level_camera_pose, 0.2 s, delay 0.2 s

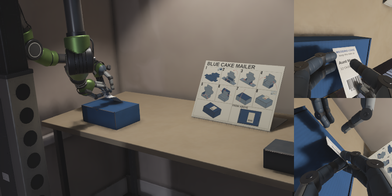R -242 485 1914, 70 44 56, 61 -78 -15, 0, tips 0 -3 144, 12 4 146, -12 3 144. L -228 488 2004, 45 83 -33, 58 -56 -60, 24, tips 0 21 146, 12 -20 146, -12 -20 146. Base. Camera 1423, -2 26 96, 100 7 0
R439621729570544556561422485000t500500500i500500500m500500500 L443622751545583467558444440024t500500500i500500500m500500500 B500500500

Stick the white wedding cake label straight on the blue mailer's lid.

R437628726556572541578437504000t500508496i500487493m500493496 L454630737541583462560444443024
